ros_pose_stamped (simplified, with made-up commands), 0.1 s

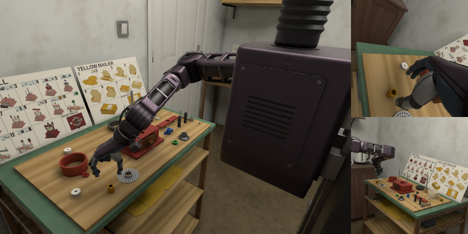R 436 114 92, 0 1 -100, 71 71 0, 50, tips 12 8 104, 20 70 105, 5 70 105, -8 34 55, -18 32 50. Base. Camera -18 387 523, 55 -72 -43, -78 -62 5
pose: {position: {x: 0.4355, y: 0.1138, z: 0.0922}, orientation: {x: -0.384, y: -0.923, z: -0.003, w: 0.002}}
gripper: {position: 0.0500}
thumb: {thumb_x: 0.0124, thumb_y: 0.0079, thumb_z: 0.1045}
index: {index_x: 0.0200, index_y: 0.0705, index_z: 0.1052}
middle: {middle_x: 0.0052, middle_y: 0.0704, middle_z: 0.1049}
ring: {ring_x: -0.0079, ring_y: 0.0340, ring_z: 0.0552}
little: {little_x: -0.0178, little_y: 0.0325, little_z: 0.0501}
base: {forward: 0.0000, left: 0.0000, turn_left: 0.000}

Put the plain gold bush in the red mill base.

pose: {position: {x: 0.4352, y: 0.1128, z: 0.0779}, orientation: {x: -0.384, y: -0.923, z: -0.003, w: 0.001}}
gripper: {position: 0.0399}
thumb: {thumb_x: 0.0124, thumb_y: 0.0139, thumb_z: 0.1045}
index: {index_x: 0.0200, index_y: 0.0655, index_z: 0.1052}
middle: {middle_x: 0.0052, middle_y: 0.0654, middle_z: 0.1049}
ring: {ring_x: -0.0080, ring_y: 0.0341, ring_z: 0.0551}
little: {little_x: -0.0173, little_y: 0.0323, little_z: 0.0495}
base: {forward: 0.0002, left: -0.0001, turn_left: 0.000}
